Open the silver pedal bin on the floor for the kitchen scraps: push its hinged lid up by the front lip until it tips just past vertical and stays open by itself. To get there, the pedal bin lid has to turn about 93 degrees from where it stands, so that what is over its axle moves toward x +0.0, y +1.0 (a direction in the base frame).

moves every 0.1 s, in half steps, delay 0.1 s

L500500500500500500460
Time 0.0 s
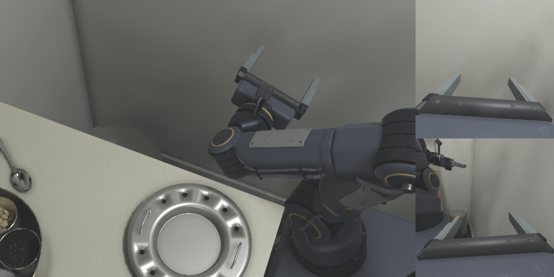C560 R663740374423507564561478576110e718660323 L563707408549507587587510451110e585649332

L494512508497498500460
L485530519494494497460
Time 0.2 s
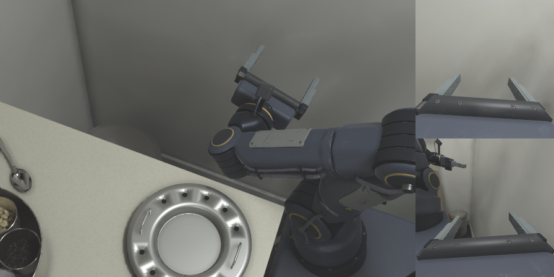C560 R663740374423507564561479576110e718660323 L563707408549507587587510451110e585649332

L474552533490488496500
L465572544483484494500
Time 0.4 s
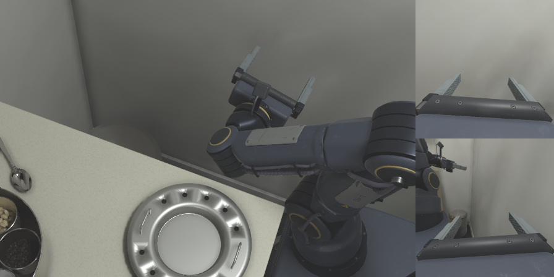C560 R663740374423507564561479576110e718660323 L562710410547508588588509452110e582648334

L461586549480480494460
L458596548478478494460
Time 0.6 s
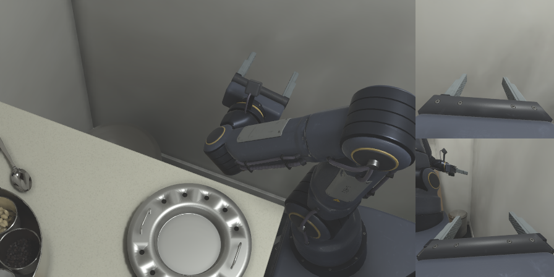C560 R663740374423507564561479576110e718660323 L557719416541513590591503458074e575648339

L459600544478476494460
L459602539476476492460
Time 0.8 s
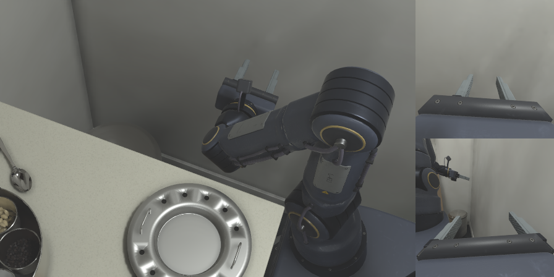C560 R663740374423507564561479576110e718660323 L553729421534520592594498466045e566648346

L461604529476476492462
L461608523475474494500
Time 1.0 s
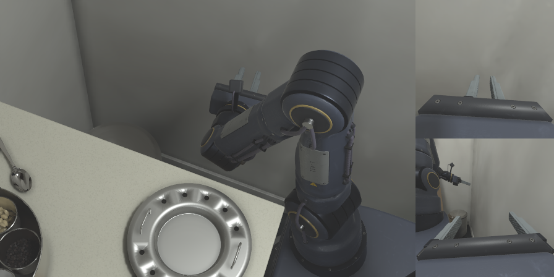C560 R663740374423507564561479576110e718660323 L550737424529524593596494472024e557650354

L464610515473474495500
L467610506475476497500
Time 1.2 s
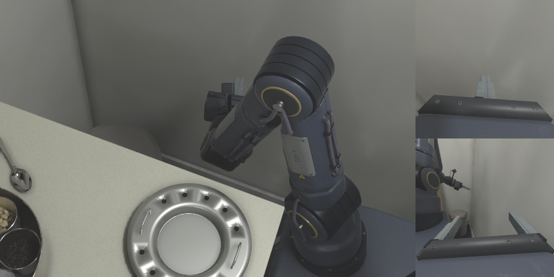C560 R663740374423507564561479576110e718660323 L545751427519534592598488484000e549654362

L469612496475476497500
L469612488476476498500e436564569
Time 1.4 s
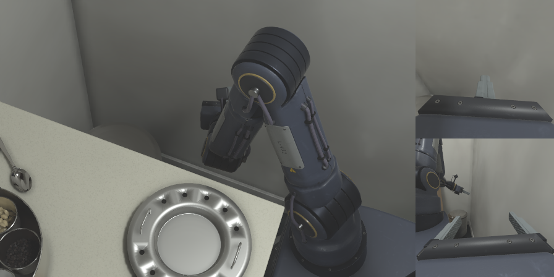C560 R663740374423507564561479576110e718660323 L542763428513542590599486493000e542659370

L469612482477476499500e436574566
L469608477479476501500
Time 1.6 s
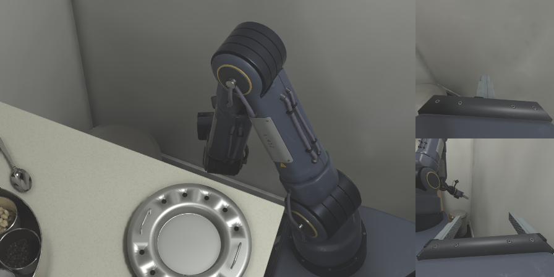C560 R663740374423507564561479576110e718660323 L539772427507548587599485500000e536666377

L474608472483478502500
L475606468484480504500
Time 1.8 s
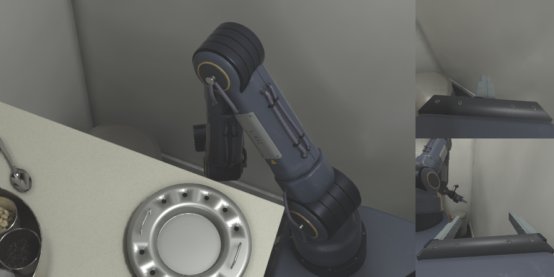C560 R663740374423507564561479576110e718660323 L536784425500554584598485510000e529674384

L474606464486480505500
L474604464489482505500
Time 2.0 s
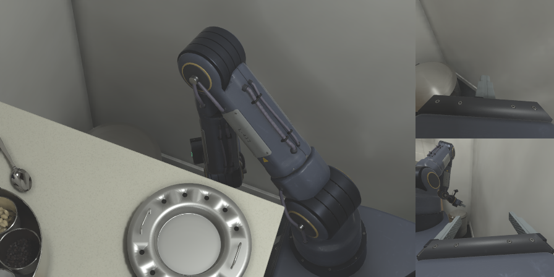C560 R663740374423507564561479576110e718660323 L533798421492560580597488519000e523685391

L473602465491482505500
L471602467491482505500
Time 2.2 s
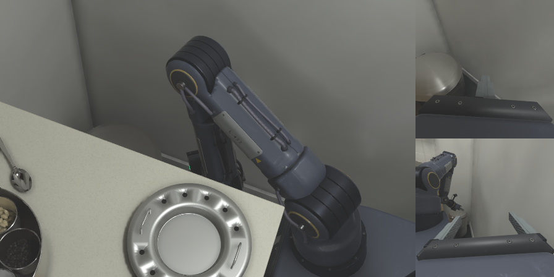C560 R663740374423507564561479576110e718660323 L530809417485563577596491526000e519697396

L470600468493484507500
L467604471494486508500
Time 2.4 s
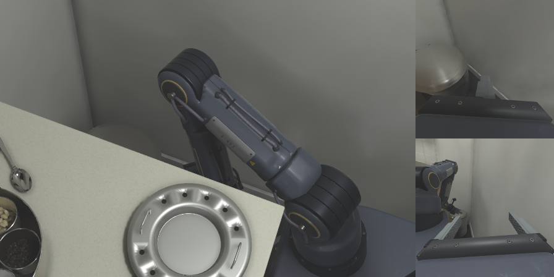C560 R663740374423507564561479576110e718660323 L527819414479565574594493532000e515710398

L465602475496486507500
L465594481498486507500
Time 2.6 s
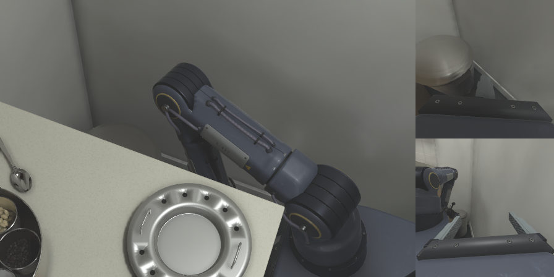C560 R663740374423507564561479576110e718660323 L523830411474565571593497537000e513722399

L471576484498488507500
L479554490498492504500
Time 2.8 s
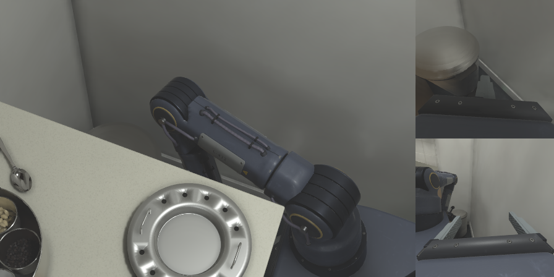C560 R663740374423507564561479576110e718660323 L520840409469565570591499541000e512733398

L487530495499496501500
L493512498
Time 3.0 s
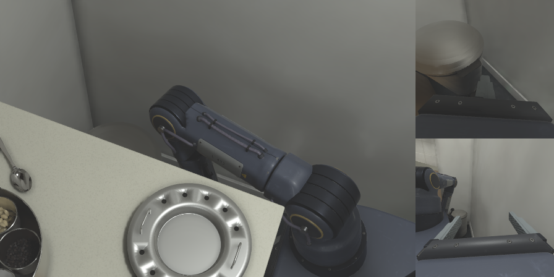C560 R663740374423507564561479576110e718660323 L518845408467565569590500544000e511739397

hold
hold
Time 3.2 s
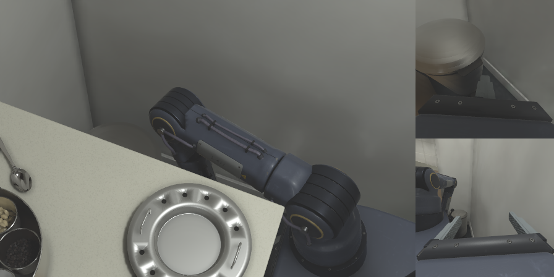C560 R663740374423507564561479576110e718660323 L517846408466565568590500544000e511740397

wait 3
L501498499
hold
hold
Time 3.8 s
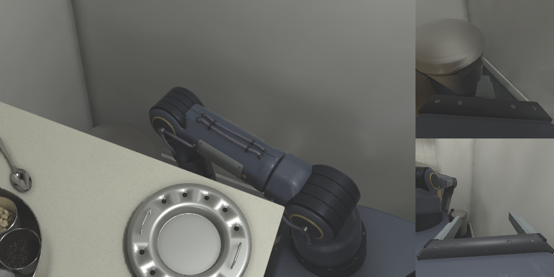C560 R663740374423507564561479576110e718660323 L517846408466565568590500544000e511740397

L500502500
L496520501
L490540504
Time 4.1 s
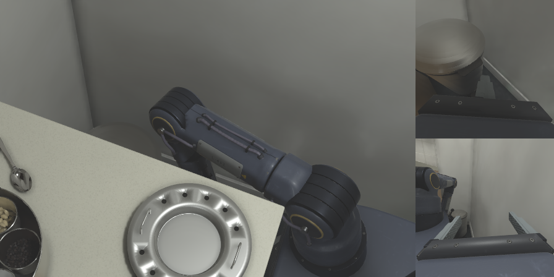C560 R663740374423507564561479576110e718660323 L517846408466565568590500544000e511740397

L483548505500500503500
L477546508
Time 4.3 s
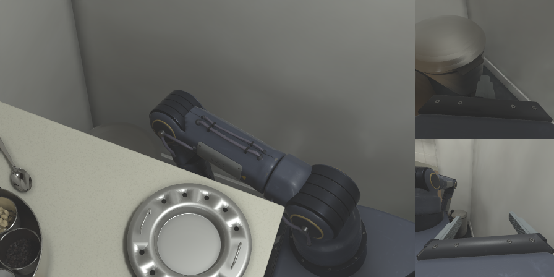C560 R663740374423507564561479576110e718660323 L516850409467565568590501544000e512743396

L474536508
L474526508
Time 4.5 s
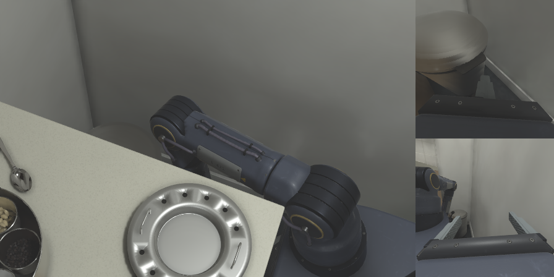C560 R663740374423507564561479576110e718660323 L514855410466565568590502544000e512747396

L476516506
L477508508
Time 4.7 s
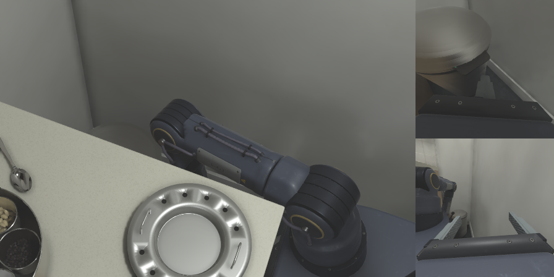C560 R663740374423507564561479576110e718660323 L511858411466564568590502544000e512749395

L481494507
L487482504
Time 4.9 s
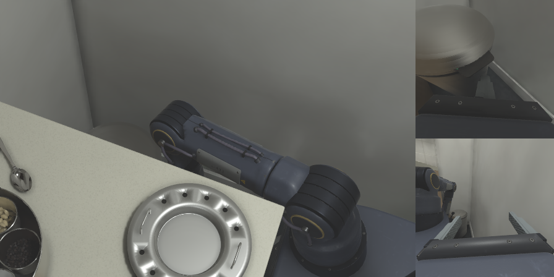C560 R663740374423507564561479576110e718660323 L509859411466565568590502544000e512749395

L494474500
L500468500
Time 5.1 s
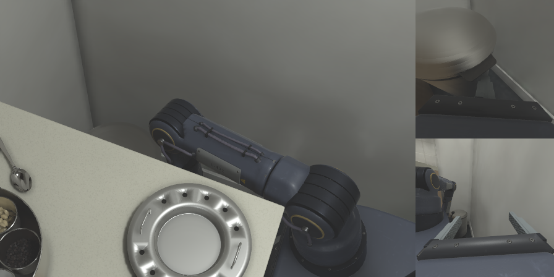C560 R663740374423507564561479576110e718660323 L508858412466565568590502544000e511747395

L500460500
L500452500
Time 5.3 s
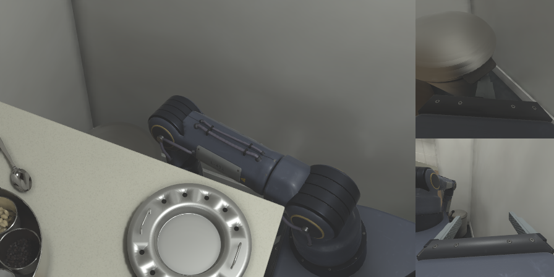C560 R663740374423507564561479576110e718660323 L507855412466565568590502544000e511744395

L493434501501498501500
L486418505
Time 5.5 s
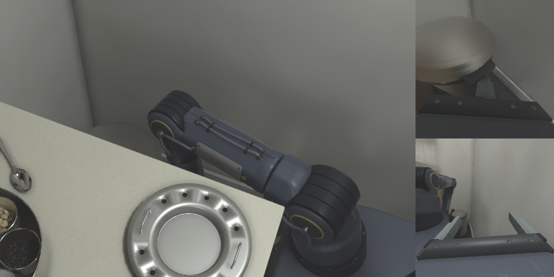C560 R663740374423507564561479576110e718660323 L507850412466565568590502544000e511740396

L477406508501498501500
L469400511500496503500
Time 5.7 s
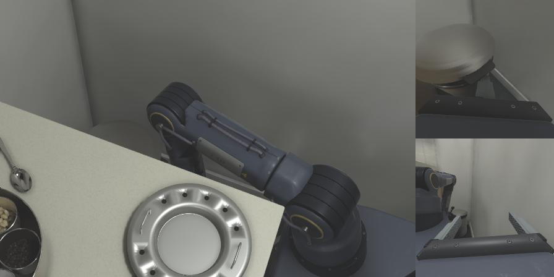C560 R663740374423507564561479576110e718660323 L507845412465565568590502544000e510732396

L462402512500492503500
L456404514501492504500
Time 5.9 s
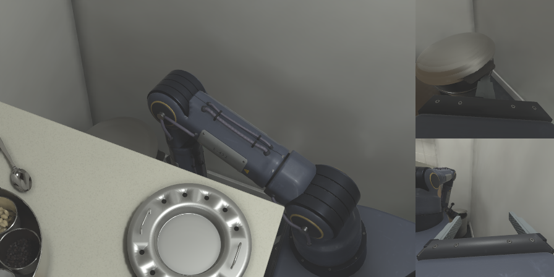C560 R663740374423507564561479576110e718660323 L504832413464565567589502545000e511721396

L449408516501490504500
L442410520501488504500
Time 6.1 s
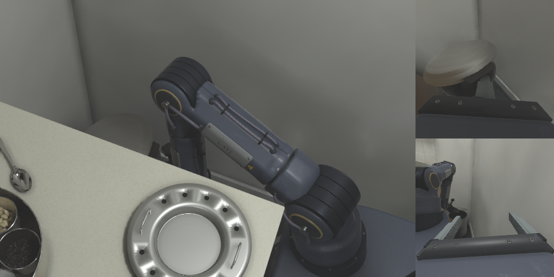C560 R663740374423507564561479576110e718660323 L499822415461564566588503548000e513709394

L437416521501488504500
L432424524501488504500
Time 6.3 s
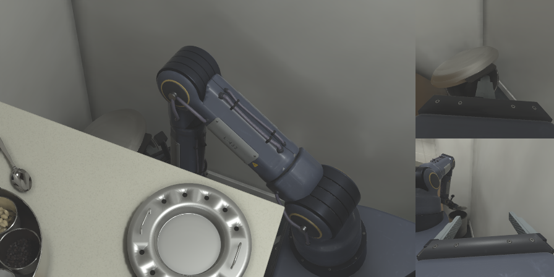C560 R663740374423507564561479576110e718660323 L493813417458563565585505552000e516699393

L426430524501488504500
L422434525501488504500
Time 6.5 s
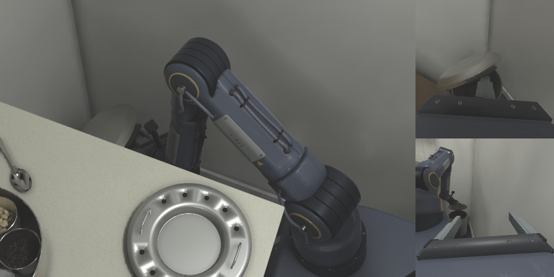C560 R663740374423507564561479576110e718660323 L486805419454563563583506555000e519691390

L414440526501488504500
L413448528501490504500
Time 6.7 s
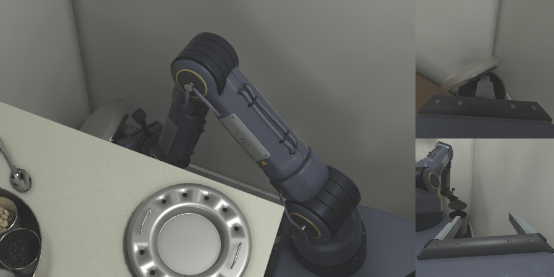C560 R663740374423507564561479576110e718660323 L478799422450562561581506559000e521685388

L416460528501492504500
L416466528501492504500
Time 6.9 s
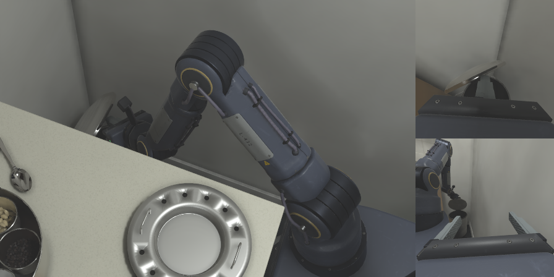C560 R663740374423507564561479576110e718660323 L471794424448561560579507561000e523683387

L426478524500494503500
L434486521500496503500
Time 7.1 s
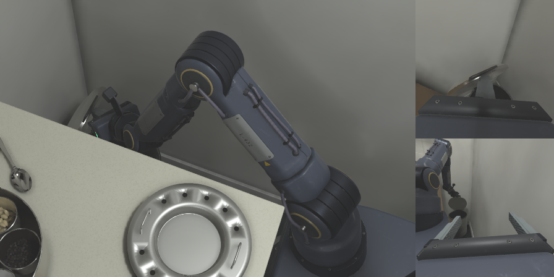C560 R663740374423507564561479576110e718660323 L460790428445560558576508564000e522683386

L449492516501496501500
L459494512
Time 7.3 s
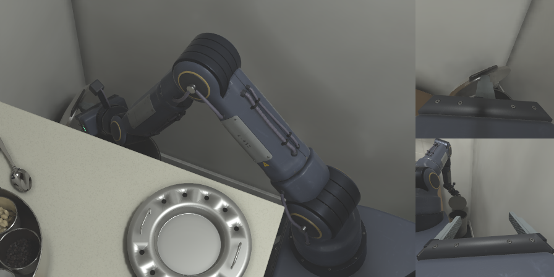C560 R663740374423507564561479576110e718660323 L455789430444560557576509565000e521684386

L469496511e486512491
L473498509
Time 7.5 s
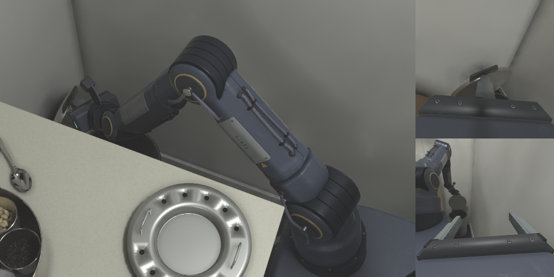C560 R663740374423507564561479576110e718660323 L449788432443560557575508566000e520686386

L476498506
L482498504
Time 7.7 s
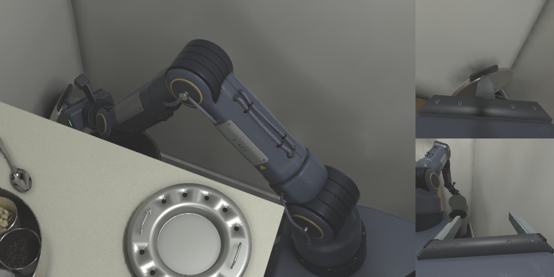C560 R663740374423507564561479576110e718660323 L446788433443560557575508566000e518687385

L491498503
hold
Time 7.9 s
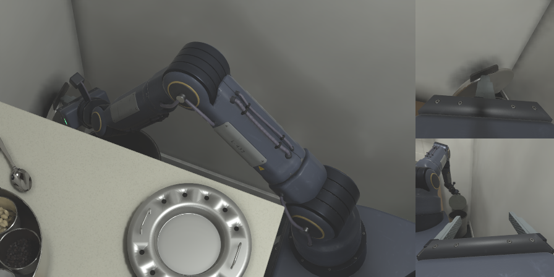C560 R663740374423507564561479576110e718660323 L443788433443559557575509566000e517688384

hold
hold
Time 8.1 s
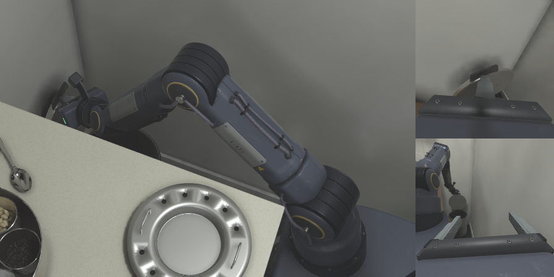C560 R663740374423507564561479576110e718660323 L443788434443559557575509566000e517688384

L519492491
L539486483500500500540
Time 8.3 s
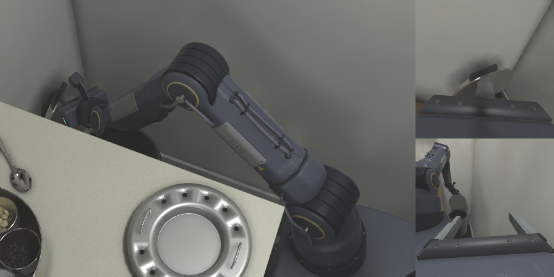C560 R663740374423507564561479576110e718660323 L443788434443559557575509566000e517688384

L559478475499500501540
L572476468500500500540
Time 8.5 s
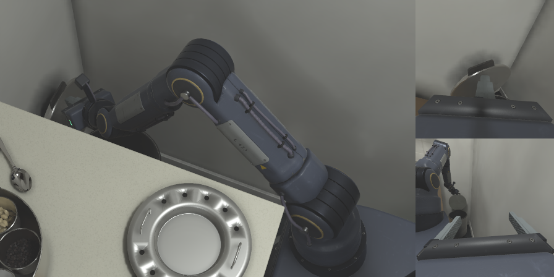C560 R663740374423507564561479576110e718660323 L448786432443559557575509566000e519686384

L577474465500500500540
L582474464500500500540
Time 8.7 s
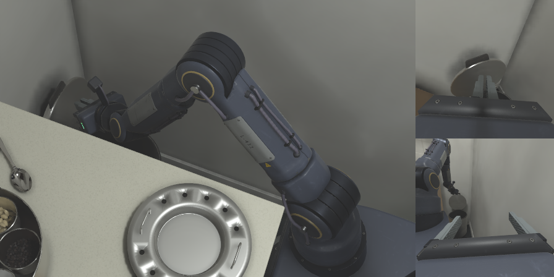C560 R663740375423507564561479576110e718660323 L456784428443559557574509566013e523681384

L580474465500500500540
L572478468500500500540
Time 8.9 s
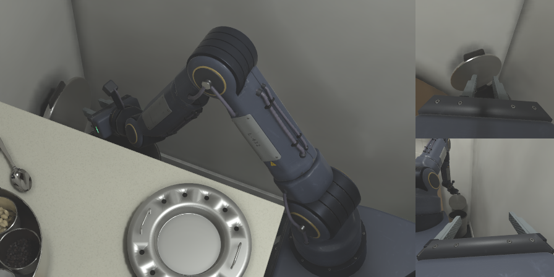C560 R663740374423507564561479576110e718660323 L464781425443559556574509566042e527676383

L559482475500500500540
L539488483500500500540
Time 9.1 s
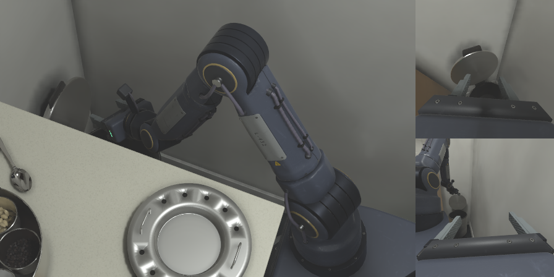C560 R663740374423507564561479576110e718660323 L470780422443559556574509566063e530672382

L521492491500500500532
L507496496
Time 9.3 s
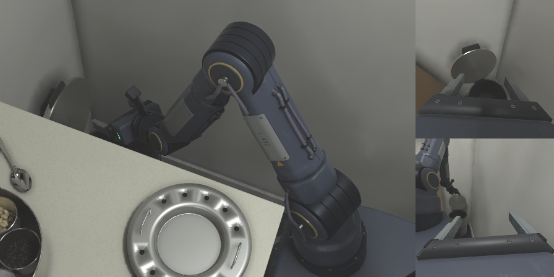C560 R663740374423507564561479576110e718660323 L475778420442559556574509566099e532670381

hold
hold
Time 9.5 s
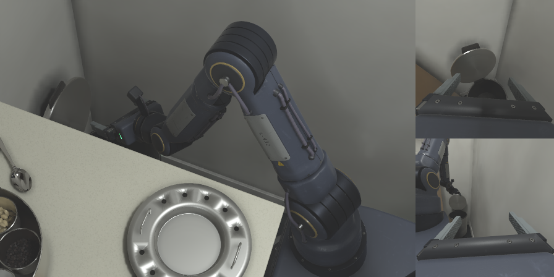C560 R663740374423507564561479576110e718660323 L475778420442559556574509566110e533669380

hold
hold
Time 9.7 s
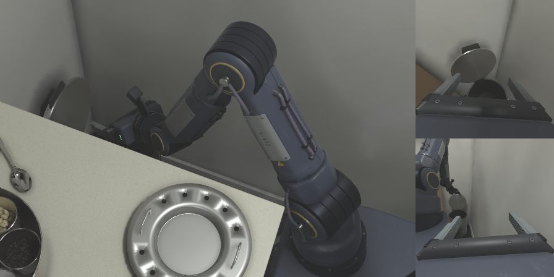C560 R663740374423507564561479576110e718660323 L475778420442559556574509566110e533669380

hold
hold
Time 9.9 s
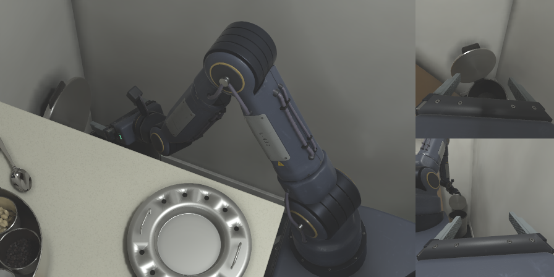C560 R663740374423507564561479576110e718660323 L475778420442559556574509566110e533669380

hold
hold
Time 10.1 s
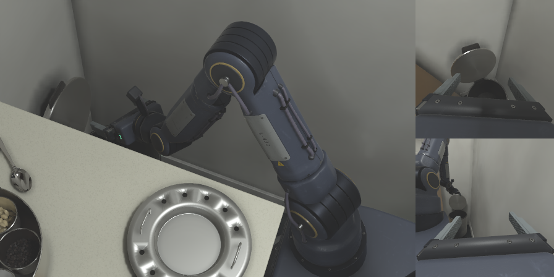C560 R663740374423507564561479576110e718660323 L475778420442559556574509566110e533669380

done
